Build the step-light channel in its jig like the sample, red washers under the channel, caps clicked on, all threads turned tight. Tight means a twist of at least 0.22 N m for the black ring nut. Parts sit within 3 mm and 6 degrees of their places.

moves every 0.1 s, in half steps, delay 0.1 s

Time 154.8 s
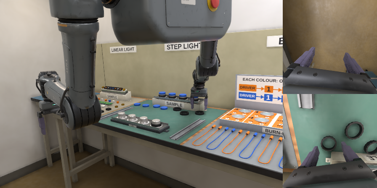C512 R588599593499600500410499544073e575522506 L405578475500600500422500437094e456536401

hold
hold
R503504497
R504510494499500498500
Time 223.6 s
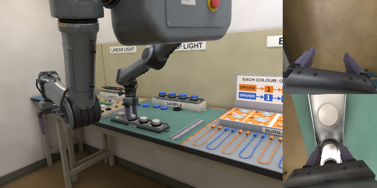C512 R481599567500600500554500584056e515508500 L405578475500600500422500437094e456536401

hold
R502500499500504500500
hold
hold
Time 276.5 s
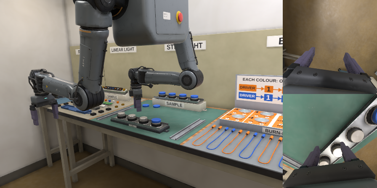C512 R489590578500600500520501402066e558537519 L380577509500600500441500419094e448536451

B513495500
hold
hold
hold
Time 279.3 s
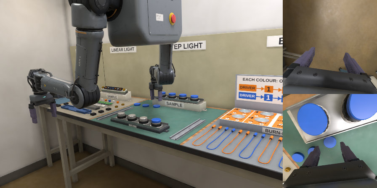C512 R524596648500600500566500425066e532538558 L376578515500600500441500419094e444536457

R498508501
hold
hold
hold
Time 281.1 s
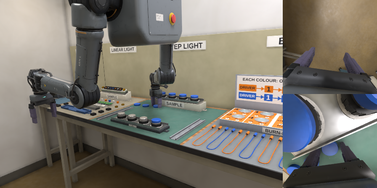C512 R523607648500600500556500417066e533538559 L376578515500600500441500419094e444536457

hold
hold
hold
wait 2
R500488500
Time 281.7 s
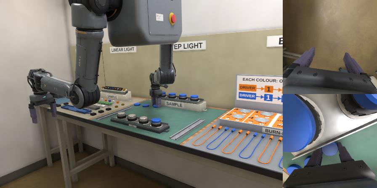C512 R524607648500600500556500417050e533538559 L376578515500600500441500419094e444536457

R500472500
R500448500
R500426500
R500414500
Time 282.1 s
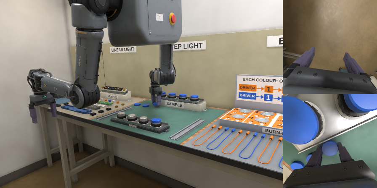C512 R523601648500600500556500417050e533538558 L376578515500600500441500419094e444536457

R499414498
R497430488500504500500e502502495
R492452473500512500500
R485482441500528500500
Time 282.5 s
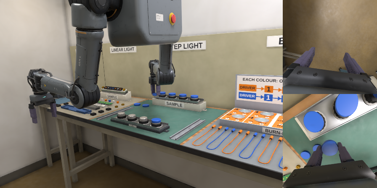C512 R523583647500600500555500416050e532538557 L376578515500600500441500419094e444536457

R478504409500542500500
R473514389498550501500
R471514384498554501500
R469514385498556501500
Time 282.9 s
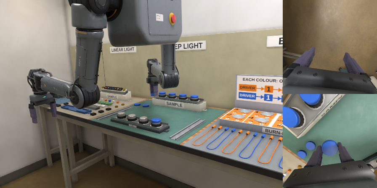C512 R519581629500600501528500404050e536541541 L376578515500600500441500419094e444536457

R471514384498556501500
R471514384500554500500
R471514384500554500500e573474433
R471512384498556501500e580468448
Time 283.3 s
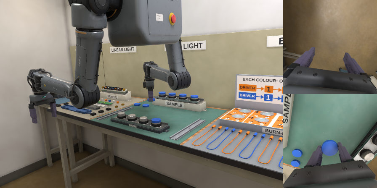C512 R512584604500600501486501401050e548538521 L376578515500600500441500419094e444536457

R471512384498556501500
R469514385500554500500
R470514386500554500500
R469512389499554503500
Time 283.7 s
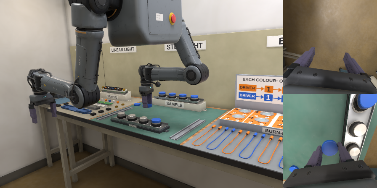C512 R505587578501600500447501415050e567530514 L376578515500600500441500419094e444536457

R470512395499550503500
R478510420498538501500
R488508453500522500500
R493508479500510500500
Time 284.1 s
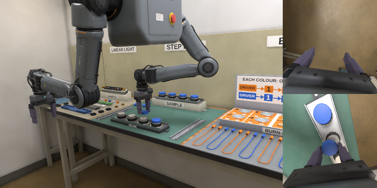C512 R499589555500600500420500440050e582525527 L376578515500600500441500419094e444536457

R498508495500504500500
R500506500
R501506502
hold
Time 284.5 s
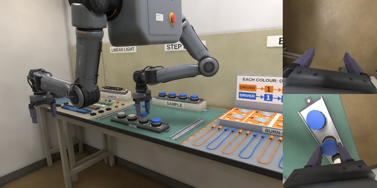C512 R498591552500600500417500444050e583525529 L376578515500600500441500419094e444536457

hold
hold
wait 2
R498504501
R498508501
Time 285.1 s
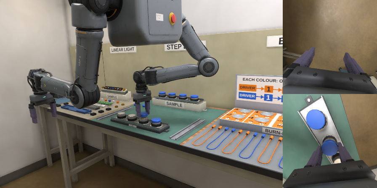C512 R498591553500600500417500444050e582525528 L376578515500600500441500419094e444536457

R500512500
R501516502
R501520502
R500520500
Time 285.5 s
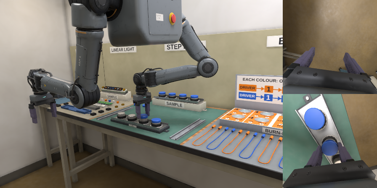C512 R498594553500600500417500444050e581526526 L376578515500600500441500419094e444536457

R499518498
R500516500
R500522500
R500524500
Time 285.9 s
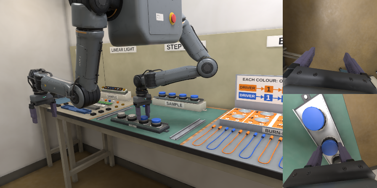C512 R498596553500600500417500444051e580526522 L376578515500600500441500419094e444536457

hold
hold
hold
R500512500500500500516
R500504500
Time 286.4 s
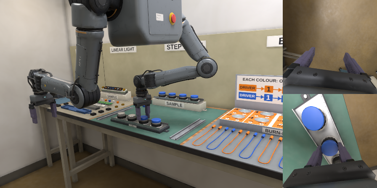C512 R498597553500600500417500444050e579526522 L376578515500600500441500419094e444536457

hold
hold
R499500498
hold
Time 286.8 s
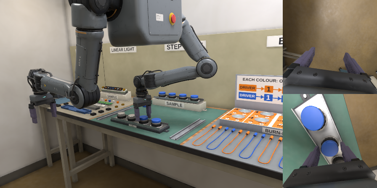C512 R498598553500600500417500444066e579526521 L376578515500600500441500419094e444536457

hold
hold
R500486500
R500474504
R500468520500496500500
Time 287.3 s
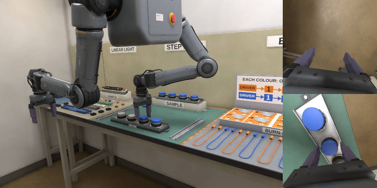C512 R498595553500600500417500444066e580526522 L376578515500600500441500419094e444536457

R502470539500490500500
R501482572500484500500
R504496603500478500500
R504500618500474500500
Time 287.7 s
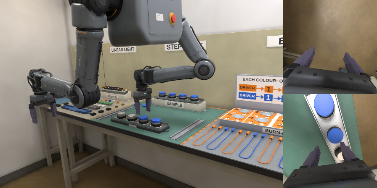C512 R499590565500600500423500437066e577527521 L376578515500600500441500419094e444536457

R507500626502474499500
R507500630502472499500
R508500632501472497500
R505500631502472499500
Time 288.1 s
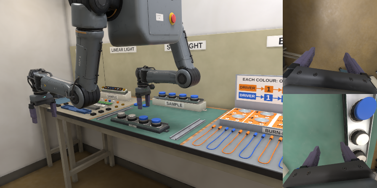C512 R500591592500600499437499422066e555536518 L376578515500600500441500419094e444536457

R505500631502472499500
R506500628500472500500
R507498630502472499500
R504498629502472499500
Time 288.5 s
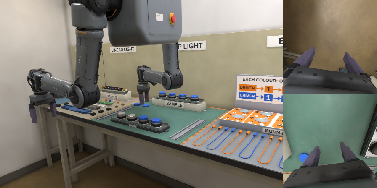C512 R502591621500600499455499411066e539540536 L376578515500600500441500419094e444536457

R506500628502474499500
R506500624502476499500
R505500611502476499500
R504504579502482499500
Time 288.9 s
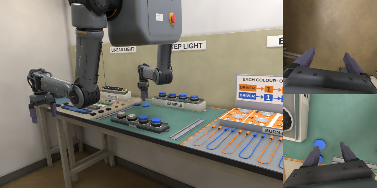C512 R503591648500600499474499403066e529538559 L376578515500600500441500419094e444536457

R503512547503490501500
R502530519
R500542504
R500536500
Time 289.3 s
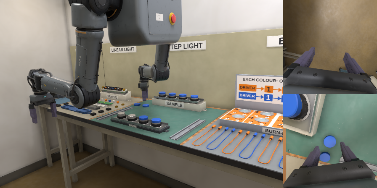C512 R504595657500600500481500402066e526534570 L376578515500600500441500419094e444536457

R500522500500500500500
R500510500
hold
hold
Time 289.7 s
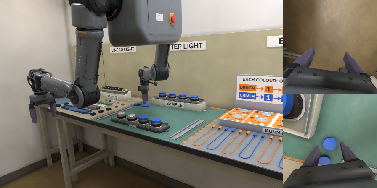C512 R504599657500600500481500402066e526534570 L376578515500600500441500419094e444536457

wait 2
R500506500
R500516500
R500528500
R502534499
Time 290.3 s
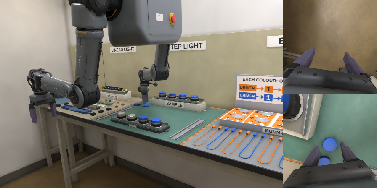C512 R504602657500600500481500402066e526534570 L376578515500600500441500419094e444536457

R502528499
R501518502
hold
hold
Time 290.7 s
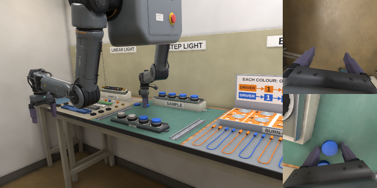C512 R504607657500600500481500402066e525533572 L376578515500600500441500419094e444536457

R500500500500500500472
hold
hold
hold
